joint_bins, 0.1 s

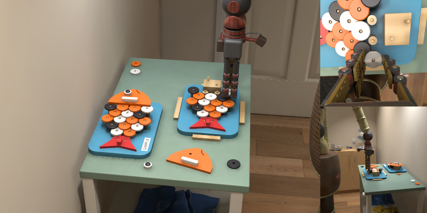R joints -20 8 43 108 0 20 -9, 434 145 854, 1 0 -100, 50 -87 0, 34. Torso joints 244. Base. Camera -243 1334 1669, 52 -65 -55, -79 -62 -2

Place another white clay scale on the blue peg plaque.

128 128 128 128 128 128 128 85 128 128 128 128
